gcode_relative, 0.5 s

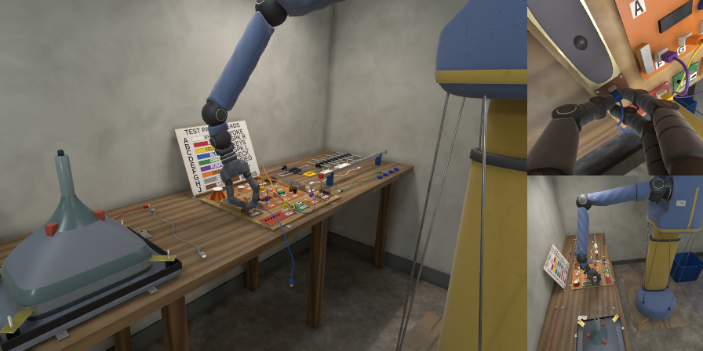R 291 -732 771, -22 36 -91, -87 36 35, 0, tips 0 -11 175, 15 18 180, -15 1 174. Base. Camera 960 195 1232, -59 -75 -29, -78 62 0

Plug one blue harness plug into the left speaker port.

G91 G1 X0.0 Y0.0 Z0.0 A0.0 B0.0 C0.0 S25.6
M100 (thumb) 0.0 -15.2 2.6
M100 (index) 0.0 5.6 -1.1
M100 (middle) 0.0 18.3 3.9
